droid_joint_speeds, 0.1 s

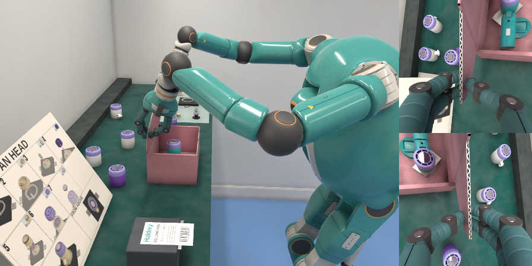R joints 79 54 -42 86 -102 81 -136, 619 -170 197, 34 31 -89, 94 -6 33, 0, tips 0 -8 145, 12 7 146, -12 7 147. L joints 76 57 -39 89 -102 80 -137, 616 190 202, 37 -31 -88, -93 -7 -36, 0, tips 0 7 145, 12 -8 147, -12 -7 146. Torso joints 459. Base. Camera 445 1124 607, 3 -92 -39, -100 -4 2

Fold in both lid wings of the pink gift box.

[-0.01, 0.01, -0.02, 0.17, -0.07, 0.12, 0.82, 1.00, 0.000, 0.000, 0.000, 0.000, 0.000, 0.000, 0.000, 0.000, 0.000, 0.00, 0.00, -0.03, 0.16, -0.07, 0.13, 0.74, 1.00, 0.000, 0.000, 0.000, 0.000, 0.000, 0.000, 0.000, 0.000, 0.000, 0.000, 0.000, 0.000, 0.00]
